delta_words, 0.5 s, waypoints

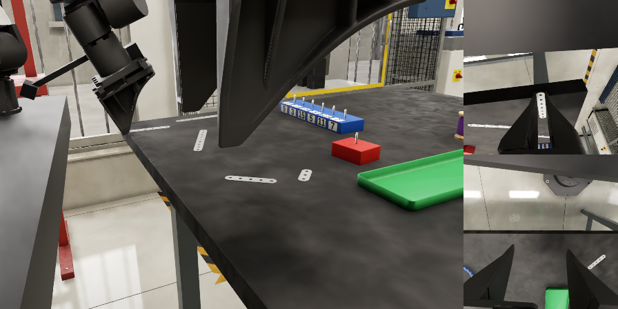R -15 50 223, -1 100 2, -35 -2 94, 75. L -194 176 646, 39 90 19, -40 -2 92, 12. Camera 186, -1 34 94, 100 2 0

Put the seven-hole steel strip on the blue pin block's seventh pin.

R right 0 tipaway 0 L right 49 up 32 near 5 ccw 1 close 5
